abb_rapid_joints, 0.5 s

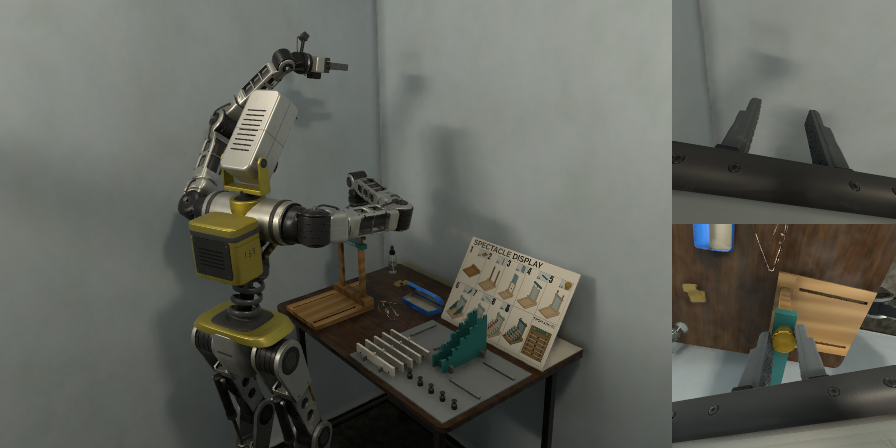R joints 82 23 -77 84 81 -98 147, 492 -88 272, 0 0 -100, -100 -3 0, 24. L joints 136 12 -74 60 -105 64 37, 539 -8 848, 90 -39 -17, -39 -92 0, 48. Torso joints 454. Base. Camera -1162 -1115 1018, 78 53 -33, 55 -84 -6
T_ROB_R: MoveAbsJ [81.5,23.4,-77.3,84.1,81.0,-98.4,147.4], vmax, fine, tool0;
T_ROB_R: g_MoveTo 24.4;
T_ROB_L: MoveAbsJ [135.5,11.9,-74.2,60.0,-105.0,64.3,36.6], vmax, fine, tool0;
T_ROB_L: g_MoveTo 48.4;
Set_torso [454.5];
Set_base [0.0,0.0,0.0];

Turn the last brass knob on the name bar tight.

T_ROB_R: MoveAbsJ [81.1,23.6,-76.7,84.6,80.5,-98.4,154.7], vmax, fine, tool0;
T_ROB_R: g_MoveTo 39.4;
Set_base [-0.1,0.0,0.0];
